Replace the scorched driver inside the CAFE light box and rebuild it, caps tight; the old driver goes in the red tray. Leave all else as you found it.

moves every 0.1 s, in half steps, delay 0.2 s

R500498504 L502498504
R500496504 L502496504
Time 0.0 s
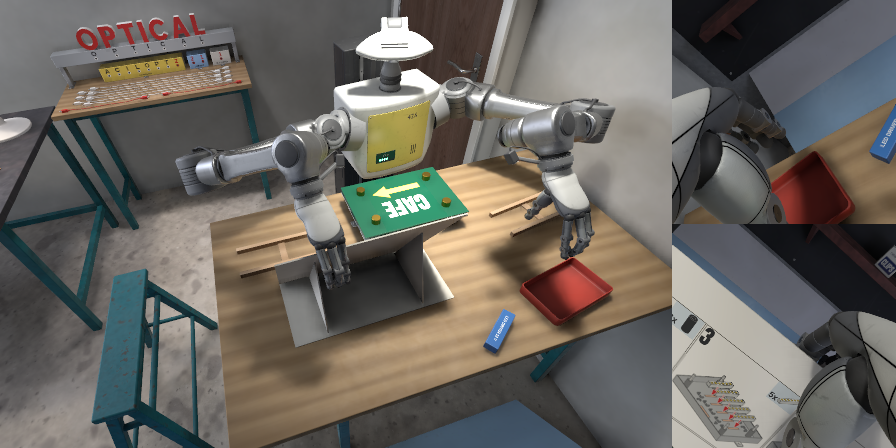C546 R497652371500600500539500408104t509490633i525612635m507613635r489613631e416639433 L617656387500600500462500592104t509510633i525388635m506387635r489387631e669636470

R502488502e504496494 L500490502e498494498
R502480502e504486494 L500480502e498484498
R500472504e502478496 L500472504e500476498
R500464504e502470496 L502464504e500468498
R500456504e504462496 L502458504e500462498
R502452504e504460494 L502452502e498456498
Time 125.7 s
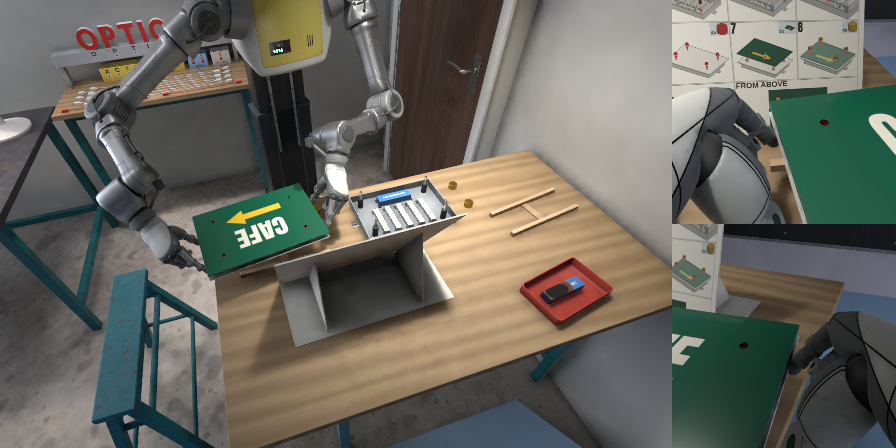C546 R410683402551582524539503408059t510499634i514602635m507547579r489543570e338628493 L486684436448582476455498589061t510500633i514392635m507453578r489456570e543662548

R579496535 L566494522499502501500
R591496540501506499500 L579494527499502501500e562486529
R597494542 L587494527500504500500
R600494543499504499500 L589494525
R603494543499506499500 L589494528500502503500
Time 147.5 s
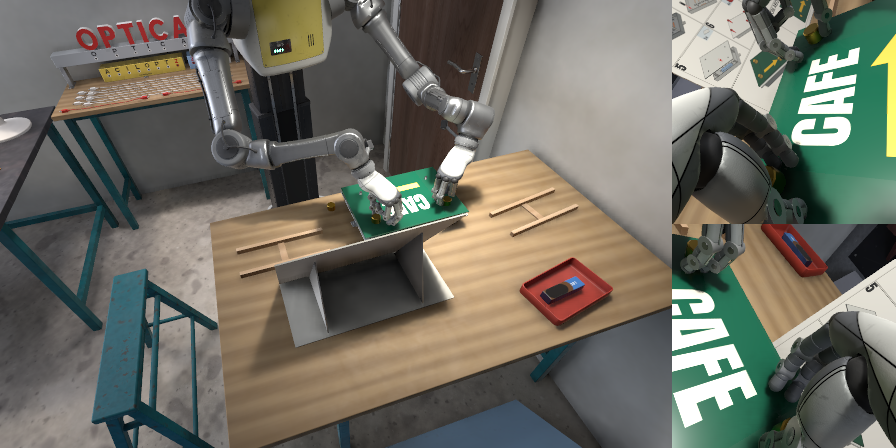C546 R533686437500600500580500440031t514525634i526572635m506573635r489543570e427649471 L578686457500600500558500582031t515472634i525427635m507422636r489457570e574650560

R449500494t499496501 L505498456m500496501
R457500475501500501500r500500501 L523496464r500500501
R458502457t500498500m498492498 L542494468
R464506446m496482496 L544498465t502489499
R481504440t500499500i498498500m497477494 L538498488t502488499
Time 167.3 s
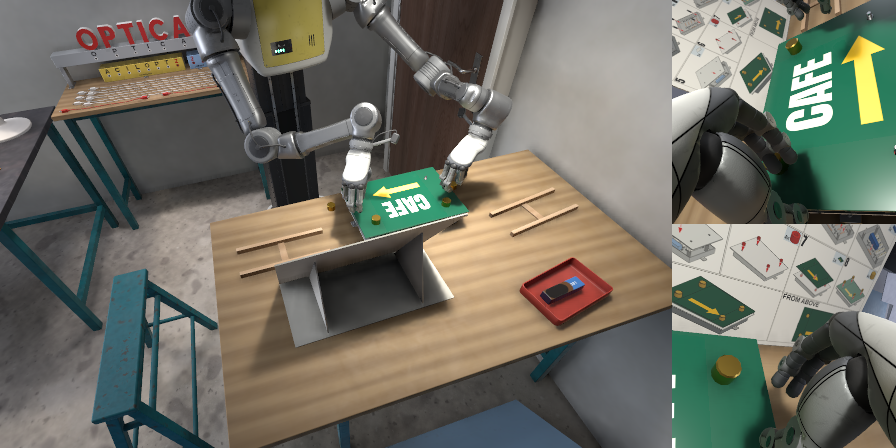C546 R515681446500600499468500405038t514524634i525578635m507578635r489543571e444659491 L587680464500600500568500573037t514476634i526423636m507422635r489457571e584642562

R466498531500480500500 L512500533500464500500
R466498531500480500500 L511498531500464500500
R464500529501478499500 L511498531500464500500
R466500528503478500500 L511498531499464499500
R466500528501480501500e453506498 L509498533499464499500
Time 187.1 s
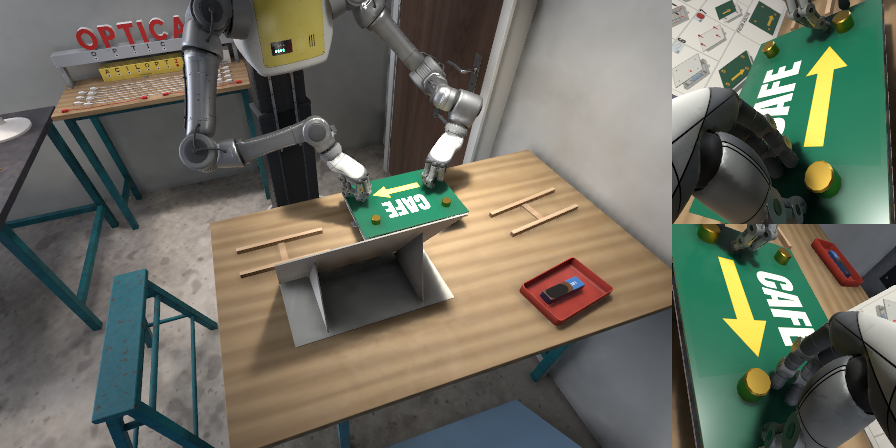C546 R513687460500600500589500455025t515528634i526574635m506567633r489543571e403651470 L576687476500600500562500579026t515469634i525427635m506427635r489456571e583648580

Lt500502500
Ri501501500
hold
R494498500
hold
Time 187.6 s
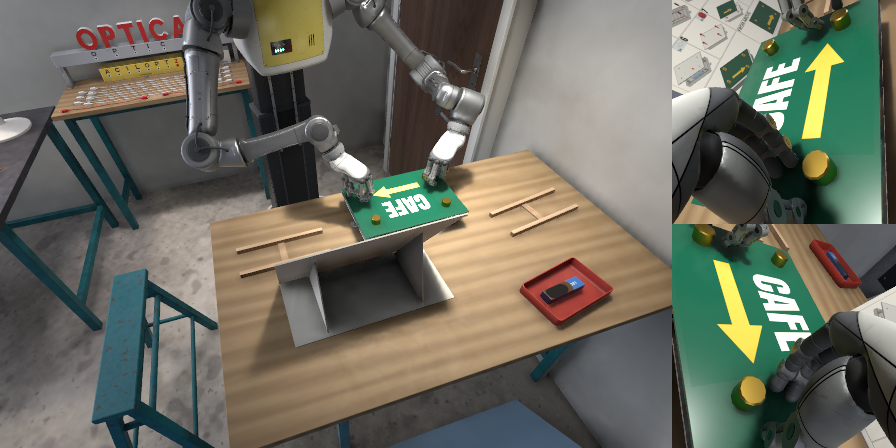C546 R514686460500600500589500455028t515529634i525572635m507572635r489543571e404650470 L577686478500600500562500579028t515472634i525427635m506427635r489456571e583648581

R497500500
hold
hold
R501498501 L499498504
R518498502 L504498524
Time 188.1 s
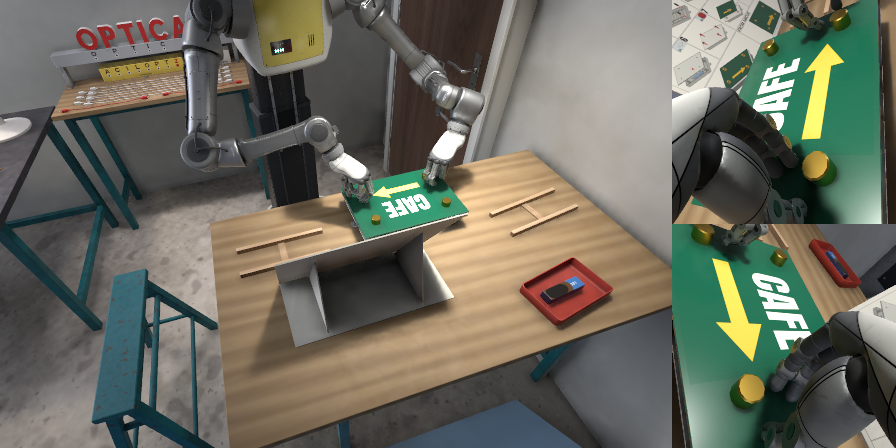C546 R514687460500600500589500455028t515529634i526573635m507573635r489543571e404650470 L577686478500600500562500579028t515472634i525427635m506427635r489456571e584648581

R537498503 L509498544
R538498519 L495498549
R529498533 L474500545
R518494533 L454500542i501512499
R509494535t501507499 L450498538i501520498
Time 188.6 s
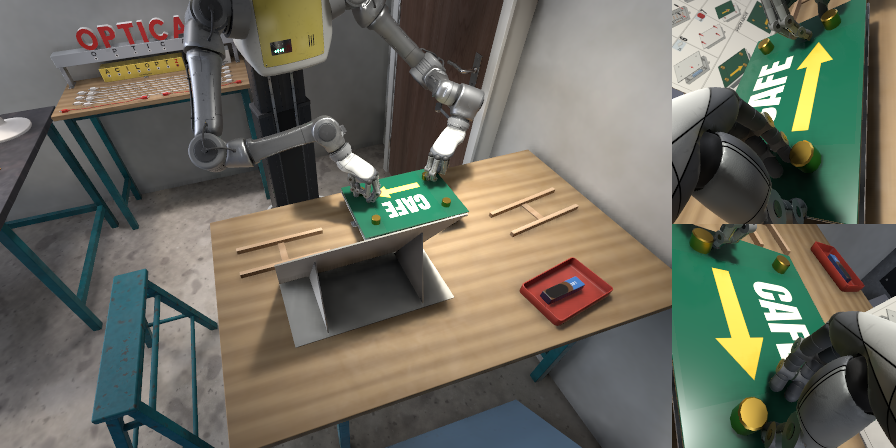C546 R520687460499600500589500454029t515528634i526573635m507573635r489543571e410651471 L578686484500600499561500579034t515472634i523417636m506427635r489456571e584648588

R490496530t502513498 L447500521i500519497
R473498524t503517498 L458498494i501505499m501514497
R474500508t503516498e476498498 L469500466i501497500m501509497
Rt502510498 L484502452i500495501m501501499
Rt500503499 L502500453i500496501m500498501e494500450
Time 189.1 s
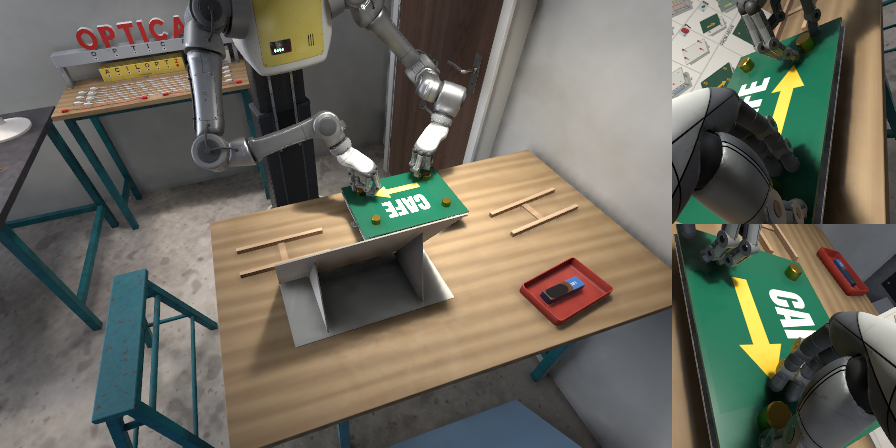C546 R519686467500600499589500455030t515526634i526573635m507573635r489543571e409653473 L567686489500600499561500579026t515472634i526433634m506427635r489456571e581652592

Rt500501500 L522498462m500497501
L539492465t501496500
Rt500500501 L546494467t502487499
Rt500499500 L543496487t503483499
L538496513t502489499
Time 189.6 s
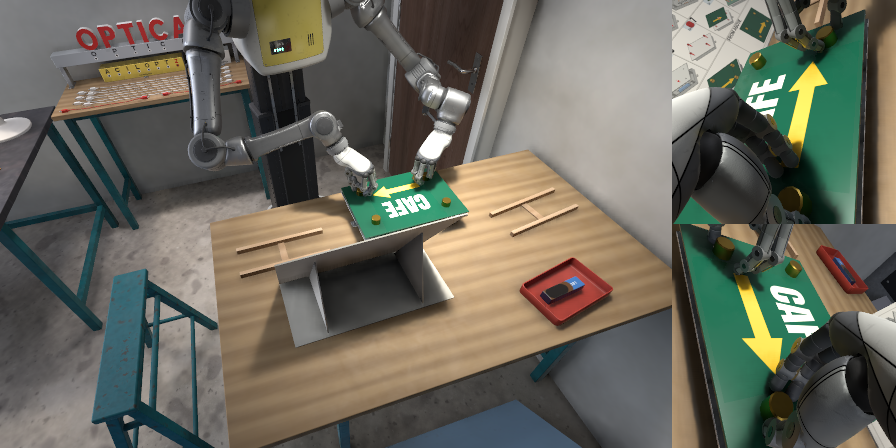C546 R517687467500600499589500455025t516532634i526573635m507573635r489543571e408652472 L569687479500600500561500579041t513484635i526427635m507427635r489456571e581651582

L529496539t500498500
L516496551t500503500
Rt500500501 L495496549
Rt500499500 L474500542
Rt500499500 L463502539i501512498
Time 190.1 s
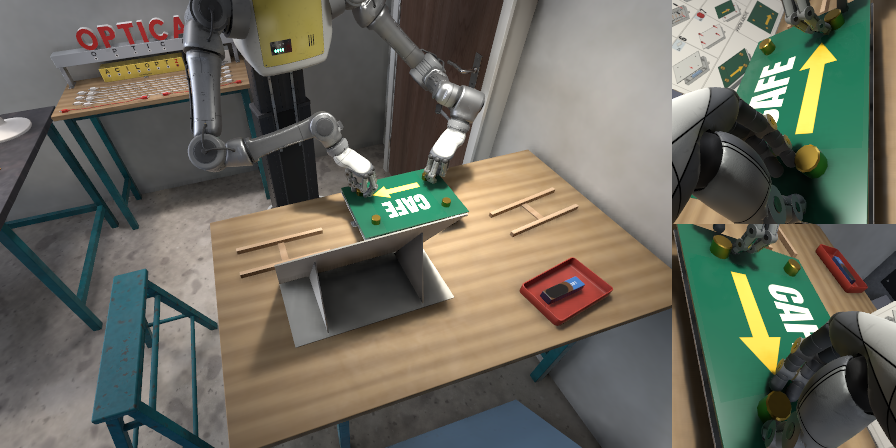C546 R517687466500600500589500455026t515530634i526573635m507573635r489543571e408652472 L578686482500600499562500579028t515469634i525423636m507427635r489456571e584648586

L468498531i501521497
L472500502i499523496m501505499
R497496506500496500500 L476502473503500500500i498522496m502513497
R499498504500478500500 L488500473501482501500i498516496m502514496
R500500497500458500500 L497498486500460500500m502509497e469530497
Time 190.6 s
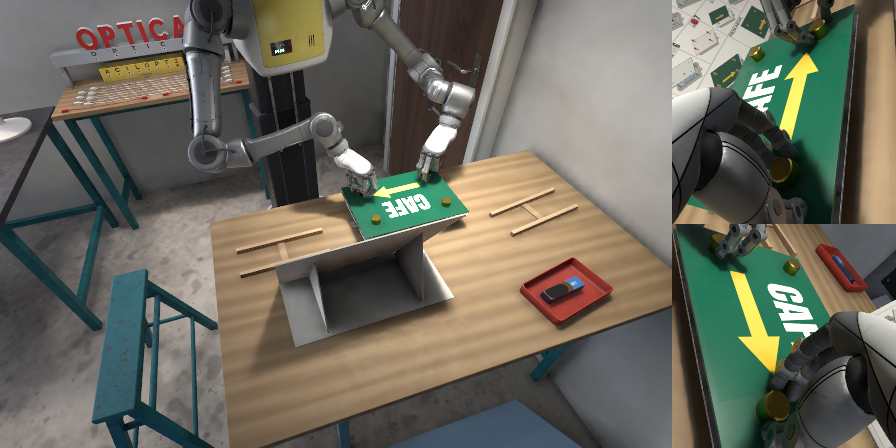C546 R517687466500600500589500454027t515529634i526573635m507573635r489543571e408652472 L573686486500600499561500579035t515471634i527423636m505417637r489456571e583650591

R499500496500440500500 L500498494500440500500i499506498e450544512
R499498499501428499500 L501498499499428499500i498504499
R497498500501422499500 L503498500499420499500i498501500m500503500
R497498500501422499500 L501500501499422499500i498500500m500501500
R500496500501434501500 L500500503500432497500i499500500m499500500
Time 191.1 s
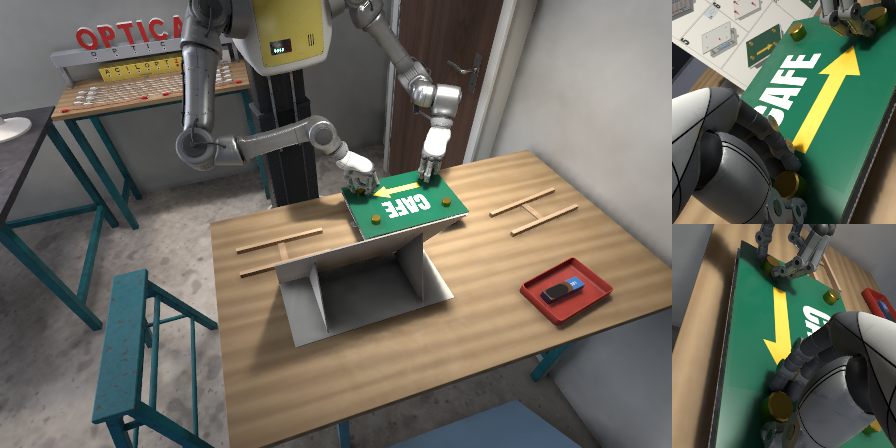C546 R517687466500600499600500495027t515529634i526573635m507573635r489543571e405641462 L571687483500600500525500597023t515471634i526434633m508430634r489456571e573658590

R500496500501448501500 L500498503500446497500i500499500m499499500
R499496501501468499500 L497498503501470499500i500499501m499499501
R499496501501488499500 L497498503i500498501m500498501
Li500498501m500497501
Rt500501500i500499500m500499500 L499498501499500499500t500498500m500501500
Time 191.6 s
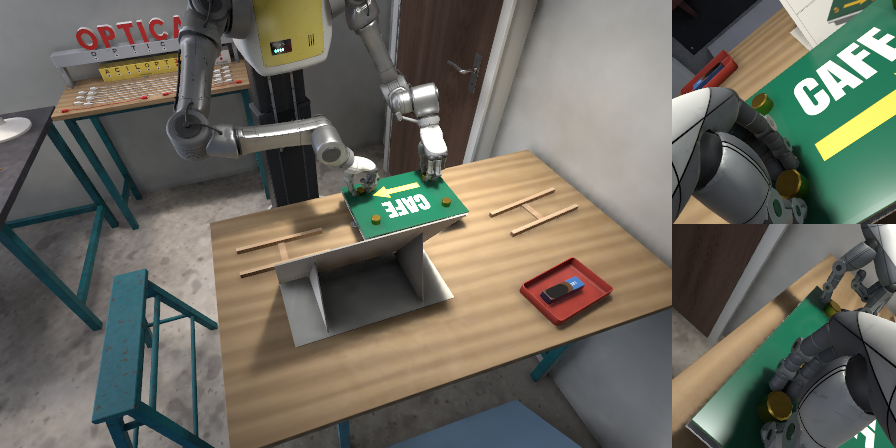C546 R518687466501600499589500546028t515529634i526573635m507573635r489543571e409624450 L571687483500600500471500596025t515471634i525431634m507430634r489456571e557668588

Rt501504500i500496500m500496500 Lt501495500i501499500m500505500
Lm500505500
Rt501504500i500496500m500496500 Lt500499500m500502500
Rt500499500i500501500m500495500 Lt501491498i500505499m500504498r500500499
Rt500505498i499497499m500498499 Lt502481494i499510498m499508496r500500497
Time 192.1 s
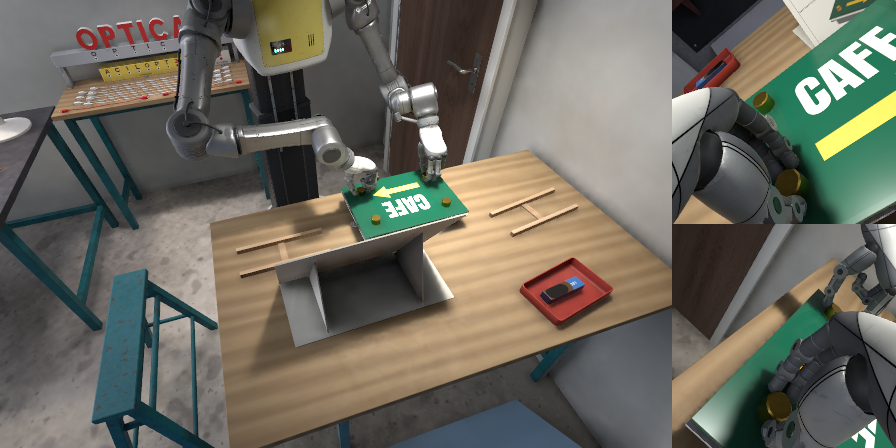C546 R518687466500600500588500547023t515531634i526570635m507570635r489543571e410624450 L571687483500600500470500596023t515469634i525429635m507431636r489456571e556668588

Rt502517495i498492498m499493497r500500498 Lt503472490i498513496m499513494
Rt502523493i498489497m499491496r500500497 Lt503473490r500500497
R497498503500504500500t502521493r500500497 L499498501500506500500t502476492i498510497r500500497
R497500503500528500500t502521493i499489497m500491496r500500497 L500498500500530500500t502473490i498512496m500513495r500500497
R499500501500558500500t502521493r500500497 L499498499500558500500t502475491i498511497m500512495r500500497
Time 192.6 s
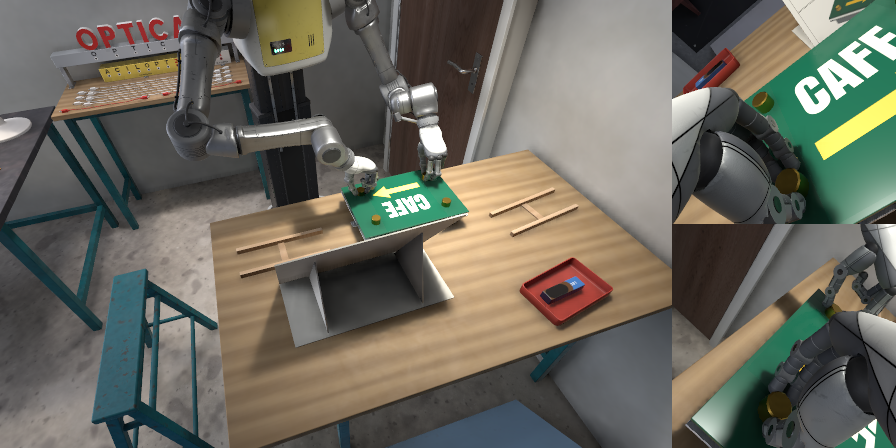C546 R517687466500600500588500547019t516533634i525569635m506567635r489544569e410624450 L571687483500600500471500596019t516467634i526432635m506432635r489456568e556668588

R500500503500584500500t502524492i498487496m500489495r500500497e474592559 L499496501500584500500t502477492i499509497m500509496r500499497e590446507
R499500504500602500500t502527490i497486495m499488494r500501497 L496496501501602501500t502474491i499510497m500510496r500499497
R497500503499610499500t503530488i497486495r500501497 L496496501500610503500t502472489i498512496m500511495r500499497e597422473
R499498501497612500500t503529489m499488495r500501497 L497496500500610503500t502470488i498513495m500512495
R499498501497612500500t502530488r500501497 L494496503500610503500t502471488i498514495r500499498e559432429
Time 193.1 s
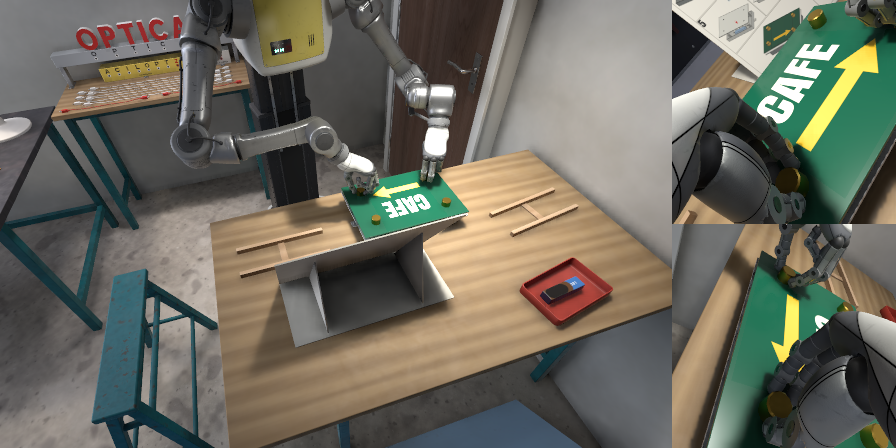C546 R517687466499600501600501491018t516533634i526568635m507567634r489544565e405641461 L571687483501600501528499596018t516467634i526432635m506434634r489455563e574657590

R499498501497610500500t502530488 L493494504501608501500t502471489i498515495m500509496
R499496501497596500500t502531488i498487496m501490496r500501499 L491494506501596501500t502472489r499498499
R499496501497576500500t502531488m501492496r500501499 L491494506501578501500t501473489i498518494m501507497
R500494503496546501500t502531488 L491494508501546501500t501473489m501505497
R500494503t502530488i498489496e524498505 L491492511503518500500t501473489m501503498
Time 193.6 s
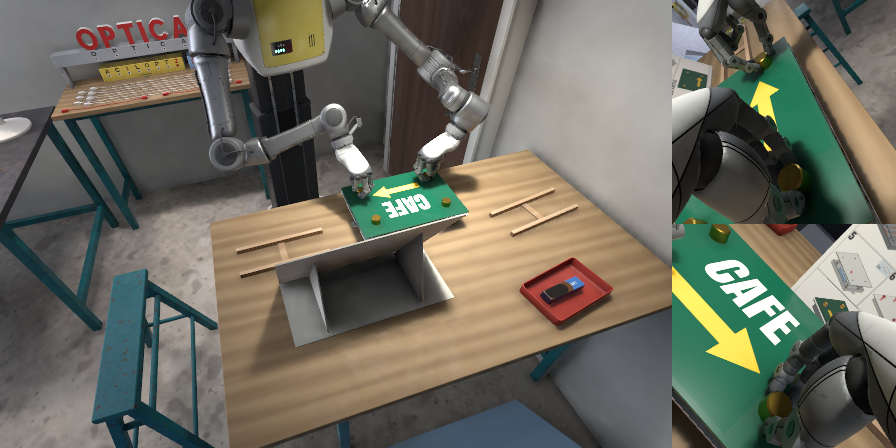C546 R517687466501600501549501413017t516532634i526567635m506564634r489545561e419662485 L572687482501600499595500532016t516465633i525429635m506438633r489454560e589640573

R500494503t502531488 Lt503473489i498516495m500506496
Rt502531488 Lt503473489
R497496503500500500500t502531488 L496496504500500500500t503472489
Rt502530488i497488496 Lt503472489
Rt502530488 Lt503473489
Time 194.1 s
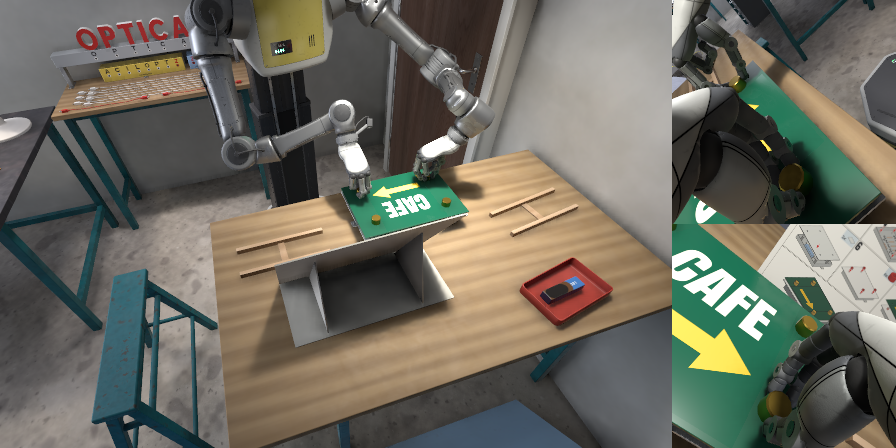C546 R517687466500600500531500405017t516533634i526567635m507565634r489546560e424664489 L572687481500600499599500512015t516465634i525430635m506438633r488453560e589638568

Rt502529488i497486495m499489496 Lt503473489
R499498501t502529488 L497498503500500500500t503473489
Rt502529488m499490496 Lt503473489
R499498501500500500500t502529488 L497496503t503474489m500506497
Rt502528488 Lt503474489
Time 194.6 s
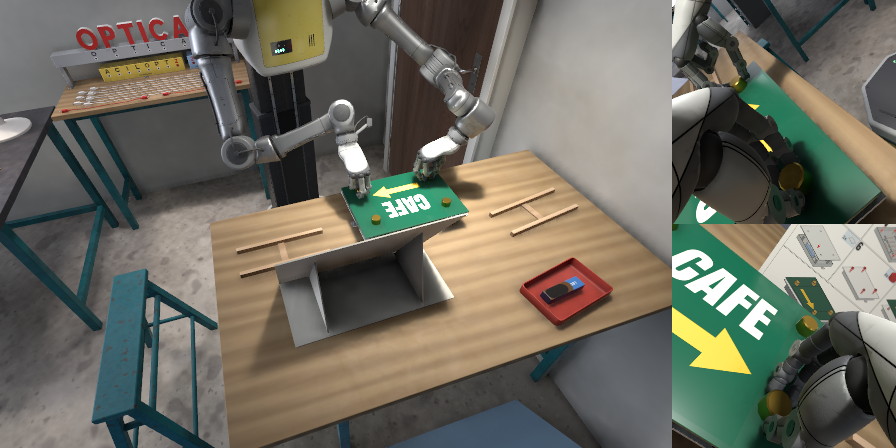C546 R517687466500600500532500405017t516534634i526568635m507566634r489546560e424664489 L572687481499600498599501512014t516464633i526430635m506439632r488453560e589638568

R497498500t501528488 L497498500500500500500t503474489
Rt501528489 Lt503474489
Rt501528489 Lt502474489i497517494
Rt501528489 Lt502474489
Rt501528489 Lt502474489
Rt500516495i498492498m500494498 Lt501485495i499510497m500503498
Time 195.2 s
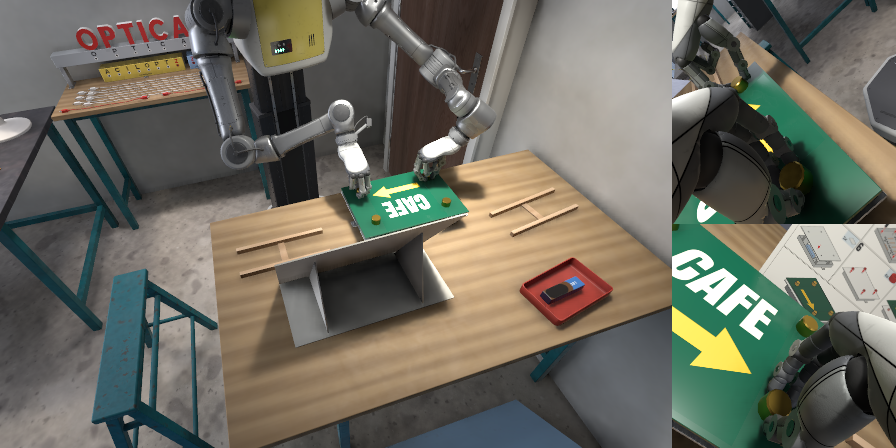C546 R517687466500600500532500405016t516534634i526568635m507566634r489546560e424664489 L572688481498600498599502512013t516464633i526430635m506439632r488453560e589638567

Rt500502500i500499500m500499500 Lt500499500i500501500m500501500
Rt500499500i500501500m500501500 Lt500501500i500499500m500499500
hold
Ri500501500m500501500 L497498503t500500499i500499500m500499500
Rt500500499i500501500m500501500 Li500499500m500498500
Rt500497500i500505500m500505500 Lt500503500i500495500m500495500
Rt499493500i499507500m500508500r500498505 Lt499508500i500493500m500487501r500502505
Rt499493500m500507501r500497507 Lt498509501i500495500m501487502r501503507
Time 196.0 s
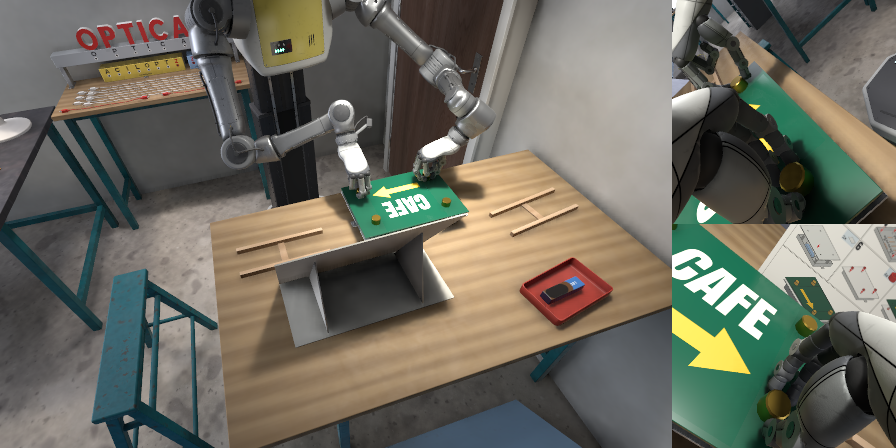C546 R517687466500600500532500405022t515531634i527570635m507568634r489546560e424664489 L572688481499600498599502512019t516467633i526427636m506437633r488453560e589638567

Rt499496500i499502500r500497507 Lt499506501i500499500m501492502r501503507
Rr500499506 Lt500502501i499502500r500501506
Rm500501500r500500504
R499490501 L497486503501500499500r500500503
R501474501500502500500t500501500r500500502 L494466508504500496500
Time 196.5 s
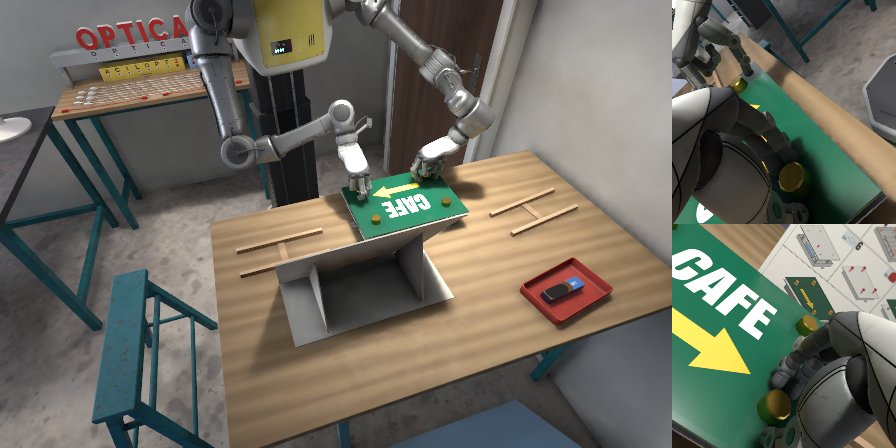C546 R517687466500600500532500405035t514524634i526576635m507575635r489543569e424664489 L572687481499600498599502512036t514475634i526423636m507424635r489456569e589638567

R497464500500498500500t500497500i500504500m500504500r500500501 L498454513503494497500t500502500i500498500m500497501
R489466497500492500500t499494500i500507500m500507500 L510462513501484499500t499506500i500494500m500493501
R479472495500484500500t498490500i500510500m500510500 L520474512500474500500t499509500i500491500m500490500
R472476491500480500500i500508500m500508500 L527480510500466500500t499508500i500491500m500491500
R466480491500476500500 L528482509500462500500
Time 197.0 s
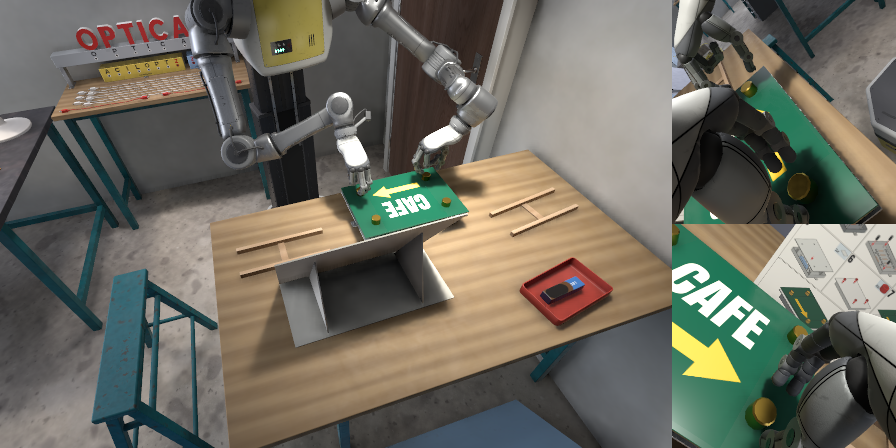C546 R516681466500600500535500406044t514521634i526581635m507581635r489543571e425663488 L573680483500600500598499520043t514479634i525420636m507420636r489456571e591636570

R463482491500472500500e445484469 L530484510500462500500
R463484491500472500500e441482468 L530484510500462500500
R462484490500472500500 L531486512500464500500
R462484490501472499500 L531486512500464500500
R462484490501470499500 L530484510499462499500
